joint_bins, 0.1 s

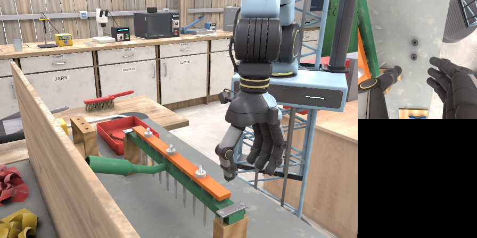R joints 5 23 10 127 -7 31 -135, 564 29 137, 0 0 -100, -82 57 0, 66, tips 0 -52 176, 30 38 178, 0 37 178, -30 37 178. Torso joints 523. Camera 1210 144 495, -85 -38 -36, -40 92 -1

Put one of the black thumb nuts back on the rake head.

127 132 127 129 126 123 130 83 128 131 128 128 131 128 128 129 128 128 129 128 128
